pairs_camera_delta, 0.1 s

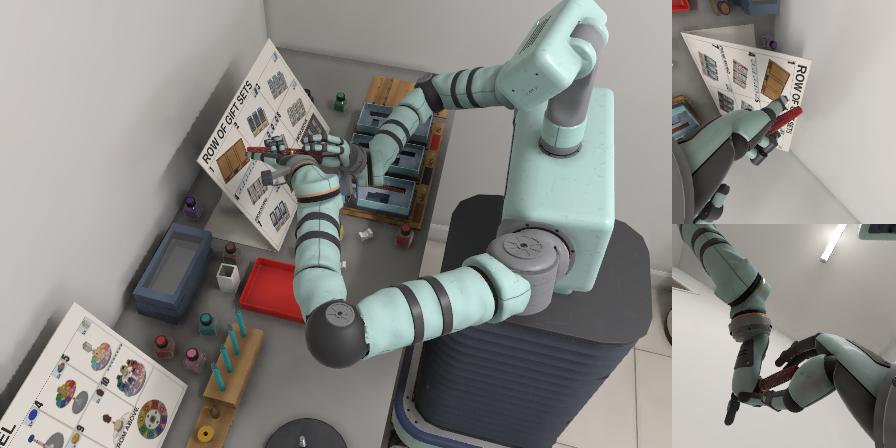R -61 -140 1154, -94 0 -34, 32 -33 -88, 34, tips 13 16 104, 20 62 106, 5 62 105. L -128 -185 1139, -34 -93 15, 28 -25 -93, 0, tips 54 -80 67, 19 -38 47, 4 -37 45. Base. Camera 1142, 0 -61 -79

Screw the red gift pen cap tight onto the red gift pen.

R: position x=+0 y=+0 z=+0 rotation rx=+19.9 ry=+0.2 rz=+7.1 grip=+1 thumb thumb_x=+0 thumb_y=+0 thumb_z=+0 index index_x=+0 index_y=+0 index_z=+0 middle middle_x=+0 middle_y=+0 middle_z=+0 | L: position x=+0 y=+0 z=+0 rotation rx=+0.0 ry=-0.1 rz=+0.0 thumb thumb_x=-1 thumb_y=+0 thumb_z=+0 index index_x=+0 index_y=-2 index_z=-1 middle middle_x=+0 middle_y=-3 middle_z=+0 | base forward=+0 left=+0 turn_left=+0.0
